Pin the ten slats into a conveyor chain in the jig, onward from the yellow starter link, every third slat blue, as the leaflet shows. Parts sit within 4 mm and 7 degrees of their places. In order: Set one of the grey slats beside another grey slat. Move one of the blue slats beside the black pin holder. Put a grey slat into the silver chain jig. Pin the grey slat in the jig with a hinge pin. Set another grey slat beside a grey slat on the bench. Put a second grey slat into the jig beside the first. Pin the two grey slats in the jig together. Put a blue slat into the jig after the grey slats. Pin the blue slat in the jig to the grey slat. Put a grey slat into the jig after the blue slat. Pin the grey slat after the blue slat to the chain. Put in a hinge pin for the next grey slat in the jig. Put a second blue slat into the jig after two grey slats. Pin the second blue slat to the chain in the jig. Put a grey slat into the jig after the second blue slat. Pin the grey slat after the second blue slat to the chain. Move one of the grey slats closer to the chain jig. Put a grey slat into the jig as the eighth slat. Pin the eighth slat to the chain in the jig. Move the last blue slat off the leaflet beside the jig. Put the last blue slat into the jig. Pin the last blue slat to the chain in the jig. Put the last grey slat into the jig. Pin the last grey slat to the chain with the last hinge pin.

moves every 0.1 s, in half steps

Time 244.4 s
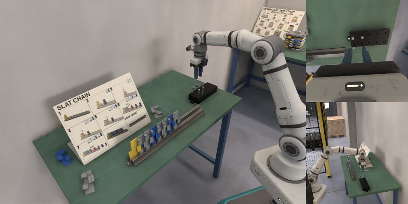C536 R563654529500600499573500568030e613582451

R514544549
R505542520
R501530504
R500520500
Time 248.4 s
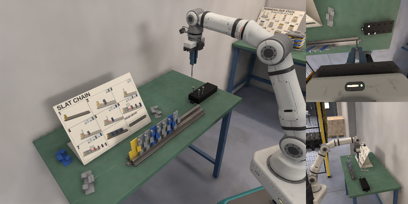C536 R548619502500600500573500568011e612576438

R440490378
R440498378
R439506380
R439512380
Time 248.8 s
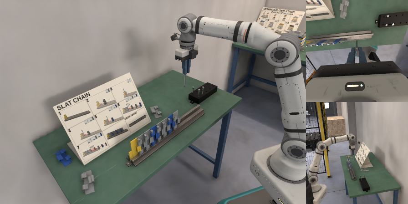C536 R536619476500600500573499568011e612572426

R441522380
R443534387
R454556411
R463570436
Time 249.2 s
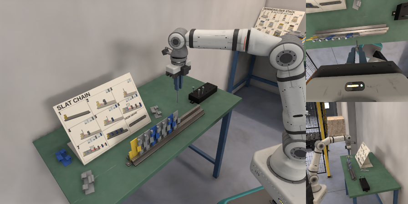C536 R526628454501600500573499568011e611571418

R476566467
R482550489
R489534501
R495520505
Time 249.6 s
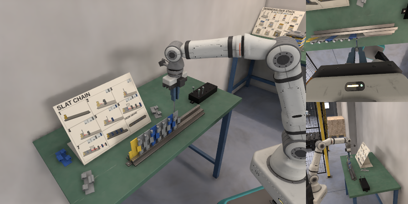C536 R522638452500600500573500568011e608572417

R497508503
R499502502
hold
hold
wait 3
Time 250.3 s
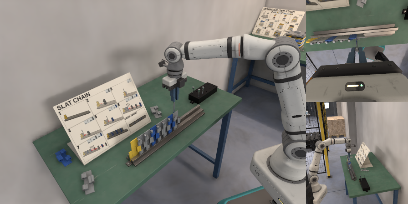C536 R522639452500600500573500568011e608572418

R500516500
R500530500
R500534500
R500526500
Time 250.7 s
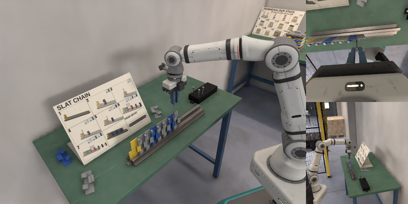C536 R522644452500600500573500568011e607573418

R502522501
R500524500
R500530500
R500536500
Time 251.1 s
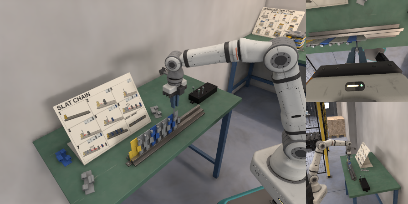C536 R522649452500600500573500568011e606573418

R500540500
R500544500
R500546500
R501544498
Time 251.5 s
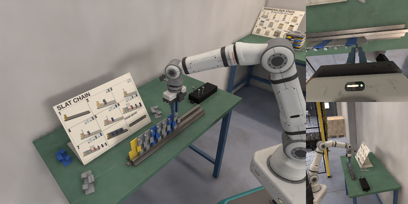C536 R522658452500600500573500568011e604574419

R501534498
R500524500
R500514500
R500508500
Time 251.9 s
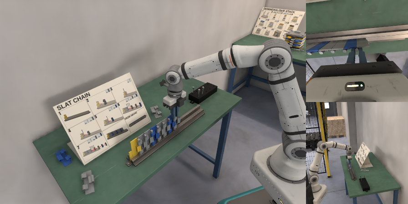C536 R522664452500600500573500568011e603575420

R500504500
hold
hold
R500502500500500500512
hold
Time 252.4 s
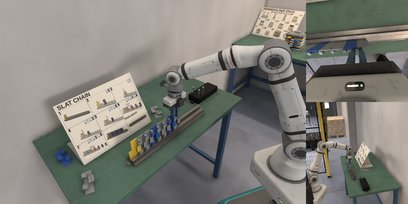C536 R522665452500600500573500568011e603575420

hold
hold
hold
hold
R500478500
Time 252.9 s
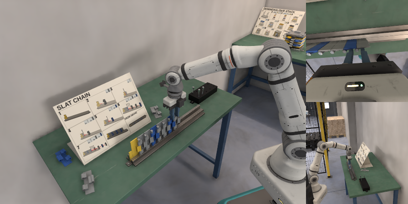C536 R522665452500600500573500568023e603575420

R499458504500496500500
R491448518501486502500
R479454540501474504525
R462482571502456509500
